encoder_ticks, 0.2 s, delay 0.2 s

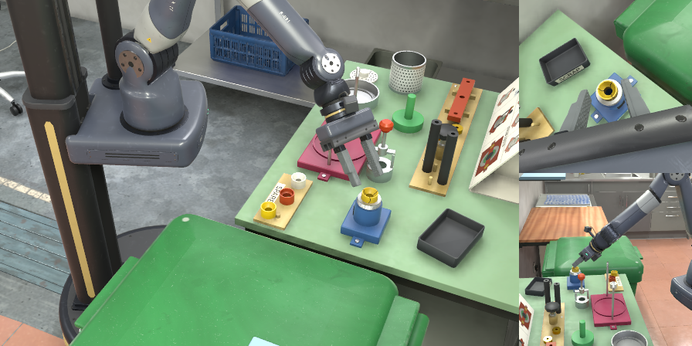R joints 24 36 96 -68 22 -91, 538 -303 972, 42 -55 -72, -80 -60 0, 46. Torso joints 510. Base. Camera 387 -1291 1768, -4 78 -63, 100 6 0
2319,2453,3137,1271,2294,1010,46,510,0,0,2048

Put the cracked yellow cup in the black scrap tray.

2329,2507,3113,1193,2278,1085,46,510,0,0,2048
